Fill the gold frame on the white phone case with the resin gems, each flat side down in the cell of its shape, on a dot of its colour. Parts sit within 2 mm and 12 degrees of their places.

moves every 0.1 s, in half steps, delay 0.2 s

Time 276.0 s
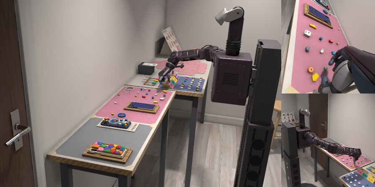C521 R550660728500600499418500442017t514518590i514561591m505536562r492534555l483533550e618599705

R502542498500502500500
R502538498
R500528498
R500518498
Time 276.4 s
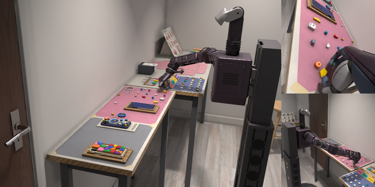C521 R550669728500600499418500443017t514518590i514561591m505536562r492534555l483533550e616602705

hold
R500500498
hold
hold
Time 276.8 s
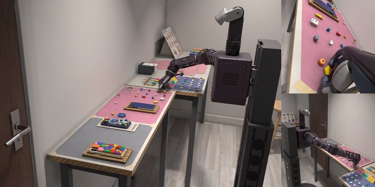C521 R550672728500600499418500443017t514518590i514561591m505536562r492534555l483533550e615603704

Rt501505500i500495500
hold
Ri500495500
Rt500502500i501495500
Rt500499500i501497500
Rt499498499i500499499l500500499
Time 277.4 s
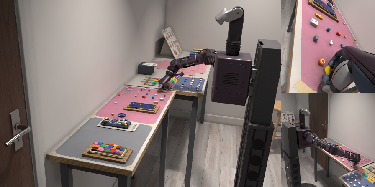C521 R550671728500600499418500443011t515523591i514556592m505536562r492534555l483533550e615603704

Rm500500499r500500499
Rt500502499i500498499m500500498
Rr500501498l500501499
hold
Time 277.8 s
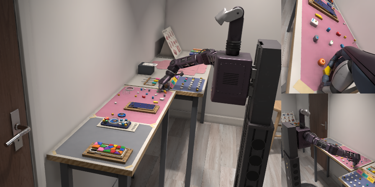C521 R550671728500600499418500443012t514521590i515554591m505536562r492534555l482533549e615603704

hold
R501480496
R500458492502504500500
R493438474502514500500
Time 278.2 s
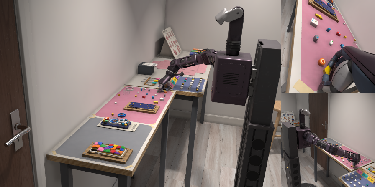C521 R550671728500600499418500443010t514523590i515554591m505536560r492534553l482534548e615603705

R485432454500526500500
R477448430500542498500
R469470410500554498500
R466486404498558502500
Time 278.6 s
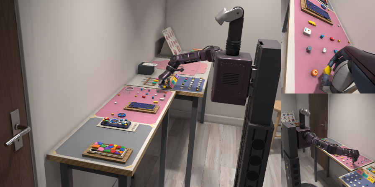C521 R548659722500600500411501455010t514523590i515554591m505536560r492534553l482534548e625597705

R468494406498556502500
R469498410498554500500
R467498410500554500500
R467500410500556502500
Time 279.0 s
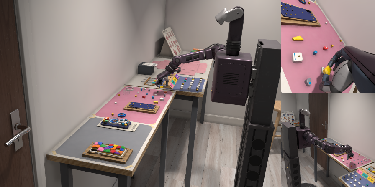C521 R542657703501600500400501493010t514523590i515554591m505536560r492534553l482534548e628596705

R464500405500560502500e424514501
R460498394500568502500
R462496405502562502500
R472498427500546502500e404516483
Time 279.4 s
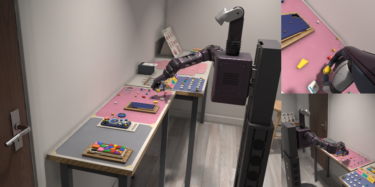C521 R535657683501600500406501534010t514523590i515554591m505536560r492534553l482534548e612599705

R480500445498534500500e412480480
R485500452498528498500e405432475
R486500456500528498500
R482498447500536498500e387400441
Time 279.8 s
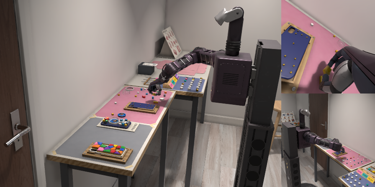C521 R529657668500600499421500562010t514523590i515554591m505536560r492534553l482534548e592595700

R474500425500548500500e354386393
R465496407502562500500e348396353
R462498393502570498500e368434335
R461498388502570498500e396462334
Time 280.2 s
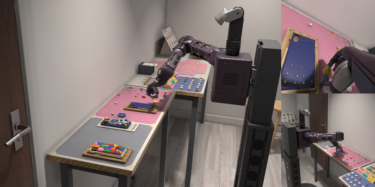C521 R524657655500600499442500582010t514523590i515554591m505536560r492534553l482534548e564575680

R463498391500566500500e425482346
R469498402500558500500e451494368
R480500427498542500500e471500402
R489500455498524500500e487500442
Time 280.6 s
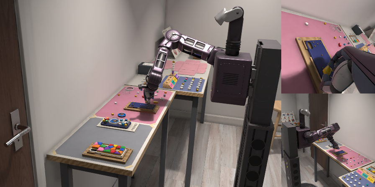C521 R516656633500600500488499599010t514523590i515554591m505536560r492534553l482534548e547570648

R496498481500512500500
R499498494500504500500
hold
R502500500
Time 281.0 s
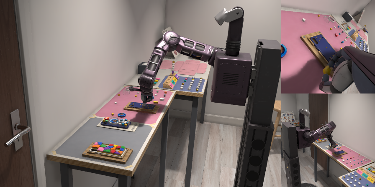C521 R513656625500600501505499600010t514523590i515554591m505536560r492534553l482534548e545570640

hold
B500503500
B500509500
B500519500
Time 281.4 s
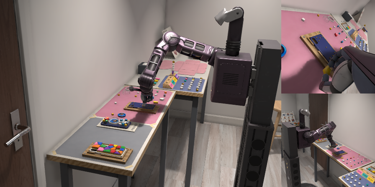C521 R513656625500600500505500600010t514523590i515554591m505536560r492534553l482534548e545570640

B500528500
B500537500
B499545500
B499551500
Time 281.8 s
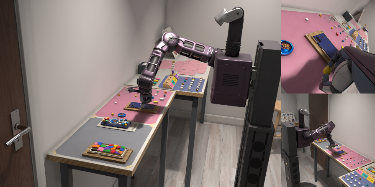C521 R511656616500600500505500600010t514523590i515554591m505536560r492534553l482534548e542570629

B499557500
B500561500
B500565500
B500568500
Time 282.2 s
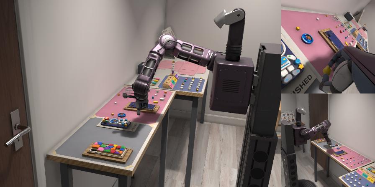C521 R504656594500600500505500600010t514523590i515554591m505536560r492534553l482534548e536570605

B499568500
B499568500
B499565500
B500563500
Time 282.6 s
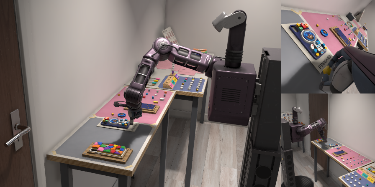C521 R496656565500600500505500600010t514523590i515554591m505536560r492534553l482534548e528570577

B500558500
B500552500
B499546500
B499539500
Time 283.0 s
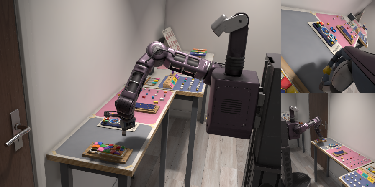C521 R489656539500600500505500600010t514523590i515554591m505536560r492534553l482534548e520570552

B500530499
B500521499
B500512500
hold
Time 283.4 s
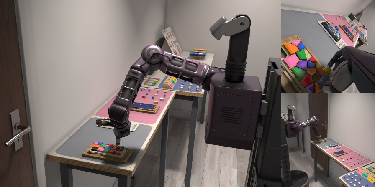C521 R485656523500600500505500600010t514523590i515554591m505536560r492534553l482534548e517570538

hold
hold
hold
hold
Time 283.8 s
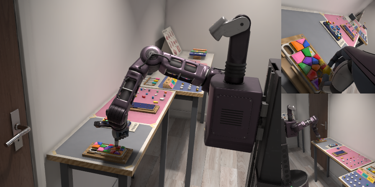C521 R484656522500600500505500600010t514523590i515554591m505536560r492534553l482534548e516570537

R500506498
R502516500
R502520502500498500500
R502520500e495520505
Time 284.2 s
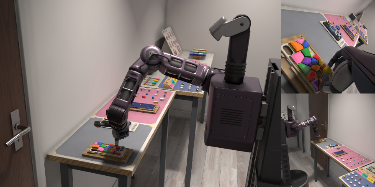C521 R484657522500600500505500600010t514523590i515554591m505536560r492534553l482534548e516571537

R502520500e496520507
R502518500500498500500e497518505
R502512500e497514504
R502508498
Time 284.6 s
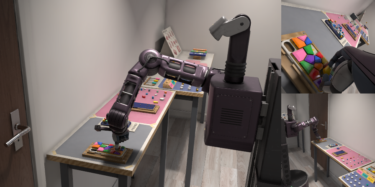C521 R484662523500600500504500600010t514523590i515554591m505536560r492534553l482534548e515575538

R502504498
hold
hold
hold
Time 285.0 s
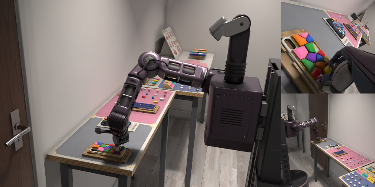C521 R484664523500600500503500600010t514523590i515554591m505536560r492534553l482534548e515576539

R502498500
hold
R502500500
hold
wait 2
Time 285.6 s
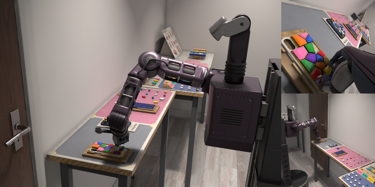C521 R484664523500600500503500600010t514523590i515554591m505536560r492534553l482534548e515576539

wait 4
Rt499500500i500499500
Rt499500500i500499500
Rt500498500i500502500
Rt500497500i500503499
Ri500503500
Rt500499500i499503500
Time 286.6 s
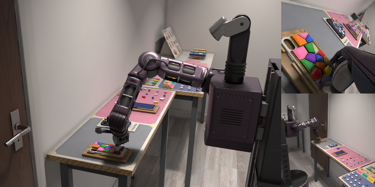C521 R484664523500600500503500600012t514521590i515555592m505536560r492534553l482534548e515576539

Rm500500501r500500501l500500501
Rm500500502
Rr500500502
Rl500499501
Rr500499501
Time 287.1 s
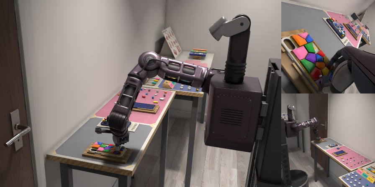C521 R484664523500600500503500600015t514520590i514559591m505536562r492534555l482533550e515576539

R502498498t500502500
R502484500t500501500i500499500m500500499r500500499l500500499
R503468505t500502500i500498500m500501500r499500500l501500500e509464498
R509464524500502500500t500501500e514452503
R519470549i500499500m500500501r500500501l500500501e519456526
R529482579500504500500i500499500m500500499r500500499l500500499e527466558
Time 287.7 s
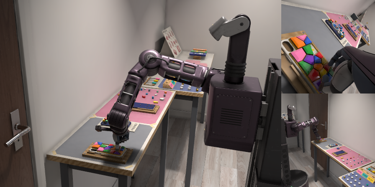C521 R485659524500600500503500600013t514521590i514558591m505537562r492534555l482533550e517570539

R536494605500504500500m500500501r501500500l500501500e534474576
R541498620500506500500i500499500m500500499r500500499l500500499
R541498620502506500500m500500501r500500501l500500501
R542500618502506500500t501500500e557504601
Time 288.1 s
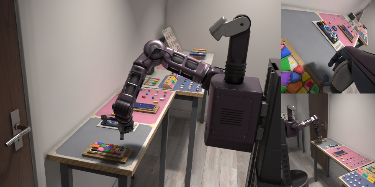C521 R491657543500600500506500600012t514522590i514557591m505537562r492534555l482533550e524564554

R541498620500506500500e569518612
R543500621500506498500e580528610
R543500621502506500500e588530599
R541500620502506500500e593534588
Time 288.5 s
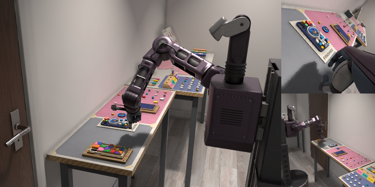C521 R499656568500600499510501599012t514522590i514556591m505537563r492534556l482533550e538566576

R541498620e593532574
R541498620502504500500e594530562
R541498620502506500500e590534551
R541498622502506500500e580534538
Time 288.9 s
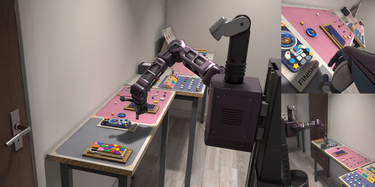C521 R508657594500600500514500599012t515522590i514556591m505537563r492534556l482533550e557573592

R541500622502506500500e575538531
R539500620502506500500e570548526
R541498620502506500500e557548520
R541498620502506500500e547540511
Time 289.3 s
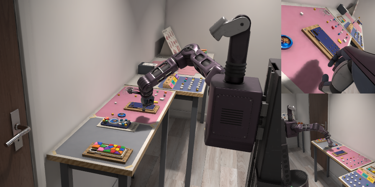C521 R516657621500600500518500598012t515522590i514556591m505537563r492534556l482533550e574581600

R539498620502504500500e529538508
R536498613502504500500e507526504
R531498600502504500500e496522501
R520496571502504502500
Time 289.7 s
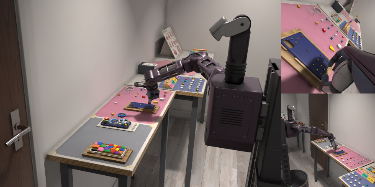C521 R525657646501600500522500598012t515522590i514556591m505537563r492534556l482533550e580589601

R512498543
R502498519
hold
hold
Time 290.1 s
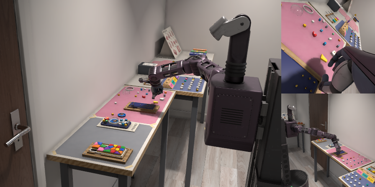C521 R530657660500600500524500597012t515522590i514556591m505537563r492534556l482533550e579591601

hold
hold
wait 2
R499498496
hold
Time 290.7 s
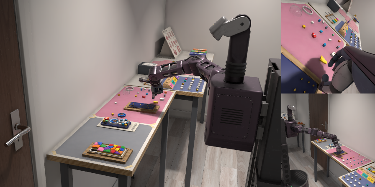C521 R529657660500600500524500597012t515522590i514556591m505537563r492534556l482533550e578591601

hold
hold
B500496500
B501486500
B502474500
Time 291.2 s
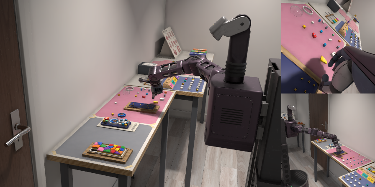C521 R529657660500600500524500597012t515522590i514556591m505537563r492534556l482533550e579591602

B503466500
B502467500
B502476500
hold
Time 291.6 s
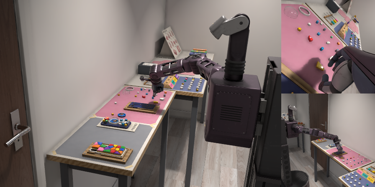C521 R532657672500600500524500597012t515522590i514556591m505537563r492534556l482533550e581591614

hold
R498492489
hold
hold
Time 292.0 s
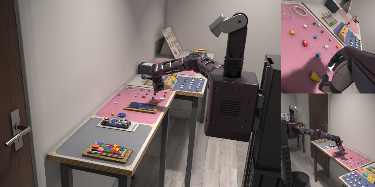C521 R532656675500600500524500597012t515522590i514556591m505537563r492534556l482533550e582591617

hold
hold
hold
hold
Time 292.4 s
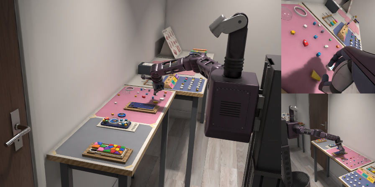C521 R532657676500600500524500597012t515522590i514556591m505537563r492534556l482533550e582591616

hold
R502516498
R502534498
R502542500
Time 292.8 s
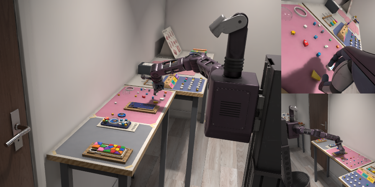C521 R532657676500600500524500597012t515522590i514556591m505537563r492534556l482533550e581591616

R502544500
R502542498
R502536498
R502526498
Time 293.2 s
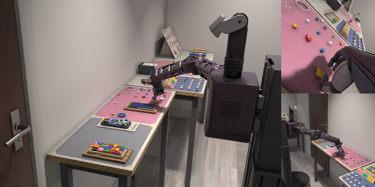C521 R533666676500600500524500597012t515522590i514556591m505537563r492534556l482533550e578595616

R500518498
hold
hold
hold
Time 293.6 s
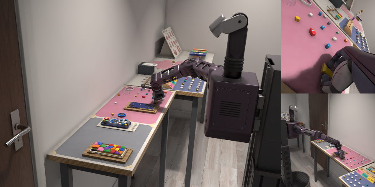C521 R533672676500600500524500597012t515522590i514556591m505537563r492534556l482533550e576598615

hold
hold
R502498498
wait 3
Rt500505500i501495500
hold
Ri501495500
Ri500495500
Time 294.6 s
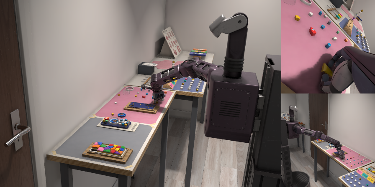C521 R533672676500600500524500597008t515524590i515554592m505537563r492534556l482533550e577598615

Rt500498500i500499500
Ri500500499m500500499r500500499l500500499
Rt500501499i500499499m500500498r500500498l500500498
Rt500501500
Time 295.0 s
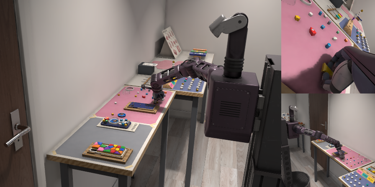C521 R533672676500600500524500597006t515525590i515551592m505537563r492534556l482533550e577598615

Ri500498500
Rm500500499
Rt500501500
R501494496r500501499
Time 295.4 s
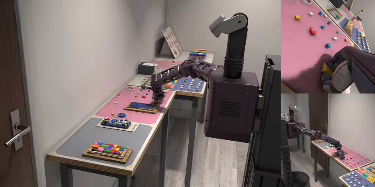C521 R533672676500600500524500597006t514525590i515550592m505537561r492534554l482533549e577598615

R501478496500498500500
R500460492500496500500
R491440474500486500500t500502499
R480432449500472500500
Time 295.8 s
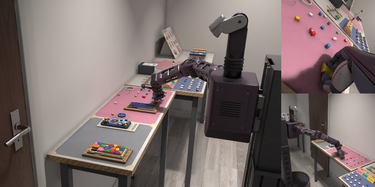C521 R533669676500600500523500597006t514525591i515550592m505537560r492534553l482533549e579596616

R465444420500454500500
R456466395500440500500
R450486382500432500500
R447496375500428500500
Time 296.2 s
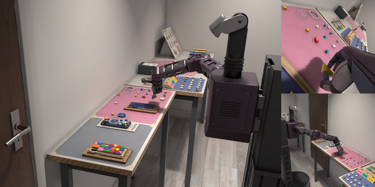C521 R527657664500600500498500600005t514526590i515550592m505537560r492535553l482533549e590591617

R445500375498428500500
R444500373498426500500
R446502373498426500500
R446502371498426500500
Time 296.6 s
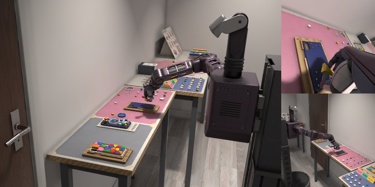C521 R516656639500600501450499586005t514526590i515550592m505537560r492535553l482533549e594592617

R444502373498426500500
R444502373498426500500
R444502371498426500500
R444502371498426500500
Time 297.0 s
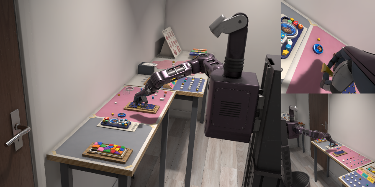C521 R507656616500600501416499555005t514526590i515550592m505537560r492535553l482533549e590592617

R445502375498426500500
R446502373498426500500
R446500373498426500500
R445500375498426502500
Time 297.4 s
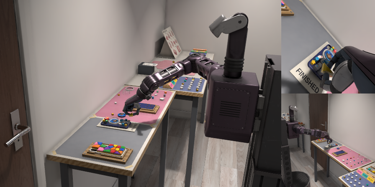C521 R494656587500600501400500498005t514526590i515550592m505537560r492535553l482533549e572591615

R443500374498426502500
R445500375500428500500
R445500377500430500500
R449502380500430502500
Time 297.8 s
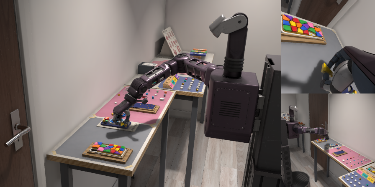C521 R482656561500600500415500447005t514526590i515550592m505537560r492535553l482533549e552591606

R457512398500440502500e417510426
R467522420500454502500e436514434
R481524451500472502500e460520455
R495524476498486500500e487526481
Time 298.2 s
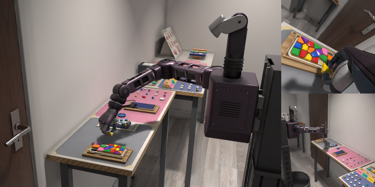C521 R472658538500600500447500415005t514526590i515550592m505537560r492535553l482533549e534595591

R500514492
hold
hold
hold
